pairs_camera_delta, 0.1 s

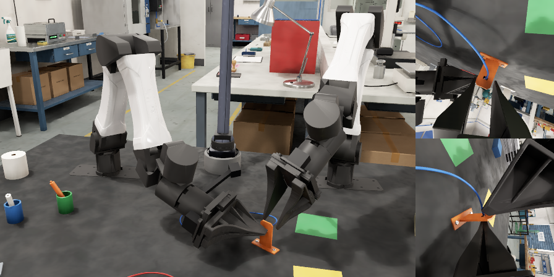R 97 166 701, 80 50 -32, 27 -79 -55, 0. L 122 149 711, -64 75 -15, 69 47 -56, 28. Camera 433, 0 -94 -34

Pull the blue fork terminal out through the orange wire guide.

R: position x=+0 y=+1 z=+0 rotation rx=+0.1 ry=-0.1 rz=-0.1 | L: position x=+7 y=-15 z=-10 rotation rx=-1.1 ry=+0.2 rz=-2.0 grip=+8
